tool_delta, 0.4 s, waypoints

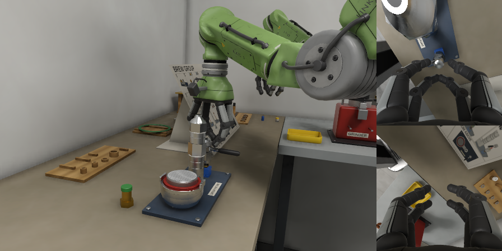R 318 116 1137, 0 100 0, -47 0 88, 31, tips 18 -23 146, 18 24 147, -18 24 147, -18 -24 147. L 62 187 688, 0 100 0, -77 0 64, 33, tips 19 24 147, 18 -24 147, -18 -4 146, -18 4 146. Base. Camera 287, 1 22 97, 100 -3 0

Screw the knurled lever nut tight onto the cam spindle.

R501500500500500499501t500500500i500500500m500500500r500500500 L500500467500500500521t500513500i500487500m500465501r500535501 B500500500
